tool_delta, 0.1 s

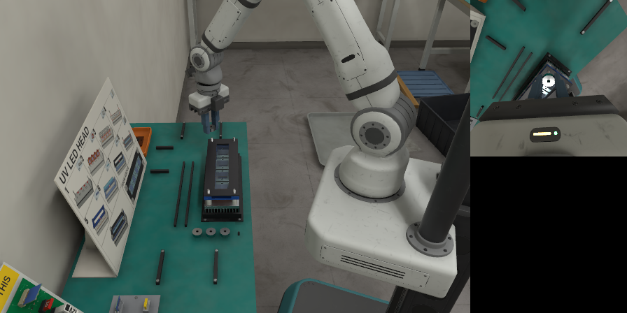R -76 670 1007, 1 100 0, 72 0 69, 23. Base. Camera 1600, 0 61 79, 100 1 0

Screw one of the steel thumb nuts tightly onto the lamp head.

R499500520500500500477 B500500500
